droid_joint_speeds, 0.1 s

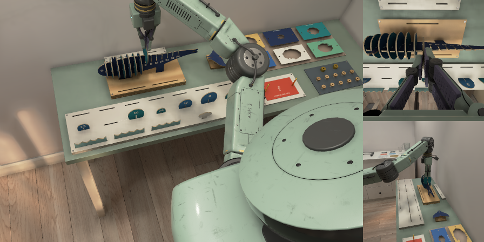R joints 31 105 -78 71 100 -107 -136, 813 59 167, -1 -1 -100, -1 -100 1, 2. Torso joints 556. Base. Camera 48 266 971, 47 -24 -85, -31 -94 9

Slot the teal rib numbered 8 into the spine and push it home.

[0.04, 0.03, -0.17, 0.06, 0.09, 0.17, 0.00, 1.00, -0.002, 0.000, 0.000, 0.00]
